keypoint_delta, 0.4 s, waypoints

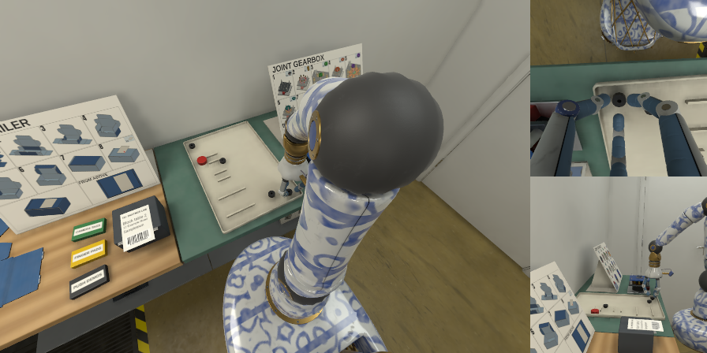R 81 573 386, 0 100 0, -99 0 10, 29, tips 0 -23 147, 19 12 147, -19 11 147. Base. Camera 613, 0 80 60, 100 0 0

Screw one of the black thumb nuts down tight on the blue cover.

R498514499t500500500i500500500m500500500
